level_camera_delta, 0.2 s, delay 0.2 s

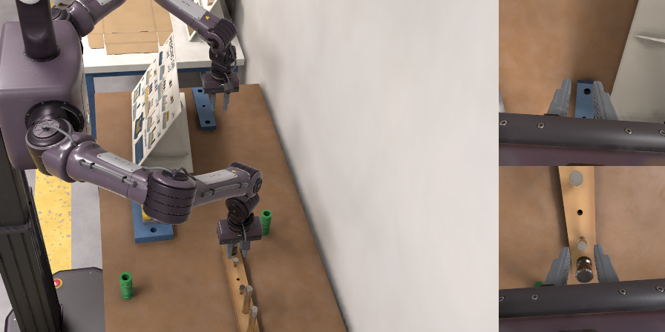R 78 1310 988, 0 100 0, -98 0 -22, 32. L 7 1250 1531, 0 100 0, -98 0 -20, 29. Base. Camera 1401, 6 70 71, 100 -8 0

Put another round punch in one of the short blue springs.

R500504501 L500500500 B500500500
